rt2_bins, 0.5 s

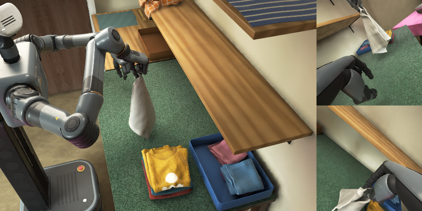R 527 -137 344, 0 0 -100, 100 1 0, 0, tips 16 37 124, 24 52 125, 6 45 63, -14 43 56. L 498 148 140, 4 -23 -97, -52 83 -21, 13, tips 17 -26 124, 25 -67 125, 6 -44 75, -13 -40 67. Base. Camera 337 -1094 1070, 20 71 -68, 96 -29 -2

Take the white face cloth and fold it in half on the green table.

0 128 128 128 128 128 128 254 128 128 128 128 128 128 128 128 128 128 128 128 128 128 128 128 128 128 219 128 128 128 128 128 128 128 128 128 128 128 128 128 128 128
